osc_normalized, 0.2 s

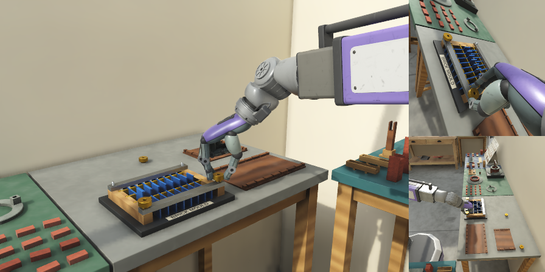R 656 62 56, -1 0 -100, 71 70 -1, 17, tips 14 31 121, 24 65 123, 6 62 123, -8 29 69, -16 30 60. Base. Camera 68 440 337, 83 -49 -27, -51 -86 -1

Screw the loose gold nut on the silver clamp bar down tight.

[-0.003, -0.005, 0.000, -0.009, 0.003, -0.627, 0.95, 0.000, 0.000, 0.000, 0.000, 0.000, 0.000, 0.002, 0.006, -0.004, 0.001, -0.004, -0.014, 0.000, 0.000, 0.000, 0.000, 0.000, 0.000]
